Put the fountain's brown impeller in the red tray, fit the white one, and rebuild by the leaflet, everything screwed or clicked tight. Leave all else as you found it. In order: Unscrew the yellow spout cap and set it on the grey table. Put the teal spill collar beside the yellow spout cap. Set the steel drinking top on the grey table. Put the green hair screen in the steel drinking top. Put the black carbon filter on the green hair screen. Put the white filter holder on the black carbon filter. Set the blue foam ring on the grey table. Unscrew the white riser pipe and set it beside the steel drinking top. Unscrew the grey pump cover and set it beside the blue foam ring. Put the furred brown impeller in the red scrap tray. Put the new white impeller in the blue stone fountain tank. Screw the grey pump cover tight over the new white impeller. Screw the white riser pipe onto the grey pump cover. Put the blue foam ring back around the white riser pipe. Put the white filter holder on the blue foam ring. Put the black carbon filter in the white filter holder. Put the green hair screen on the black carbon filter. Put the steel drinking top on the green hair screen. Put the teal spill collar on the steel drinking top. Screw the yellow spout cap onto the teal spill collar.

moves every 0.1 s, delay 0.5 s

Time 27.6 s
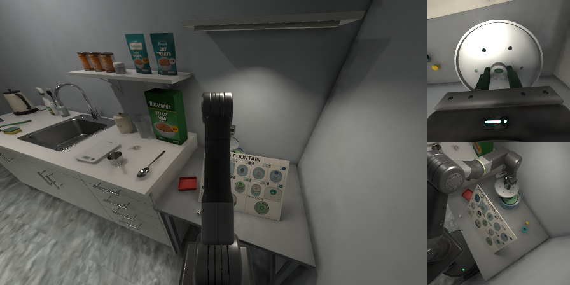C535 R511639444501600500405501532036e499544359

R470538496
R478543497
R485545497
R490541497
R494530498
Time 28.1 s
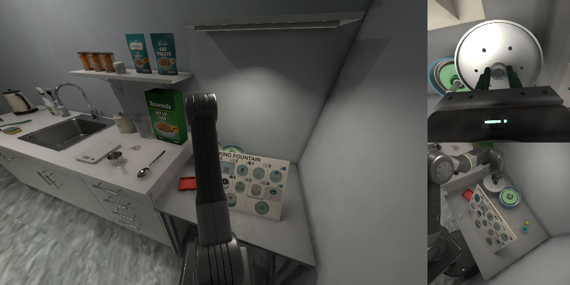C535 R488649442501600500405501532036e487547361

R498518499
R500507499
hold
hold
hold
